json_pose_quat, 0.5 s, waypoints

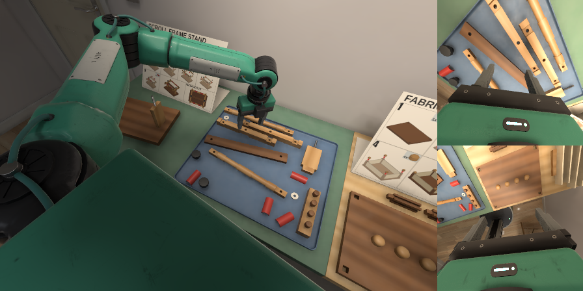R 461 -320 386, 0 0 -100, 0 -100 0, 110. L 577 247 125, 1 7 -100, 78 -62 -3, 70. Base. Head 37 53. Camera 114 44 645, 48 36 -80, 60 -80 0
{"right": {"position": [0.461, -0.320, 0.386], "rotation": [0.000, 1.000, 0.000, -0.001], "gripper": 0.110}, "left": {"position": [0.577, 0.247, 0.125], "rotation": [0.027, -0.900, -0.435, -0.020], "gripper": 0.070}, "base": [0.000, 0.000, 0.000], "head": [0.639, 0.922]}

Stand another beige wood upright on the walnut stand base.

{"right": {"position": [0.462, -0.321, 0.387]}, "left": {"position": [0.635, 0.089, 0.108], "rotation": [-0.015, -0.965, -0.209, 0.155]}, "head": [0.636, 0.921]}
